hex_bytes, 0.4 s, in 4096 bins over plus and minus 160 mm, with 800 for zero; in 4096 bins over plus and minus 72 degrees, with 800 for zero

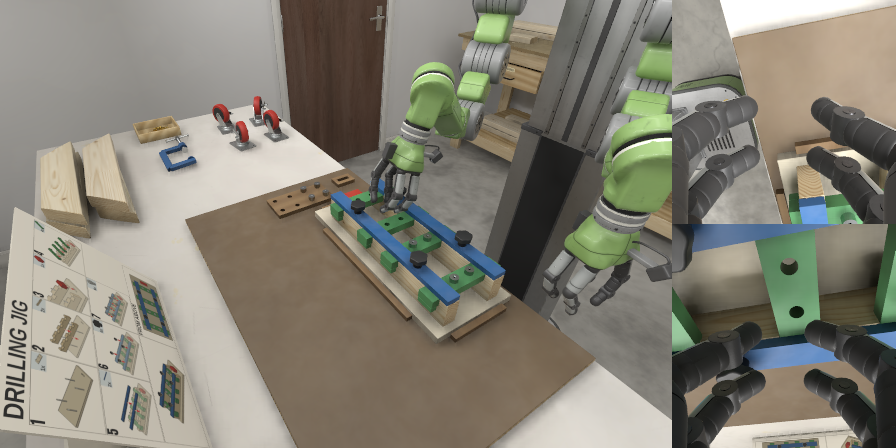R 105 480 701, -30 94 -13, 38 -1 -92, 26, tips 18 -21 147, 18 21 146, -18 21 147, -18 -21 147. L 379 470 417, 0 100 0, -94 0 -34, 33, tips 19 24 147, 18 -25 147, -18 -24 147, -18 24 147. Base. Camera 1481, -1 61 79, 100 1 0

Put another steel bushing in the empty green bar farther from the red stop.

6653C188C7BA7FF718CA2800800800800800800800800800800800800800800800800800800BD4800800800800800800800800800800800800800800800
